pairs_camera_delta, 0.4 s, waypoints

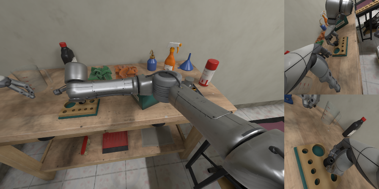R -334 22 623, 0 72 69, -68 -51 52, 27, tips 15 27 134, 25 71 135, 7 70 135, -11 47 60. L -534 31 475, 0 74 68, -73 46 -50, 104, tips 9 10 133, 25 -112 135, 6 -113 135, -11 -113 131. Base. Head -8 42. Camera 646, 0 -74 -67

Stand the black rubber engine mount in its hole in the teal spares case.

R: position x=+0 y=+1 z=+3 rotation rx=-0.1 ry=+0.1 rz=-0.1 grip=-1 thumb thumb_x=+0 thumb_y=-1 thumb_z=+0 index index_x=+0 index_y=+1 index_z=+0 middle middle_x=+0 middle_y=+1 middle_z=+0 ring ring_x=+0 ring_y=+0 ring_z=+0 | L: position x=+0 y=+0 z=+0 thumb thumb_x=+0 thumb_y=+0 thumb_z=+0 middle middle_x=+0 middle_y=+0 middle_z=+0 | base forward=+0 left=+0 turn_left=+0.0
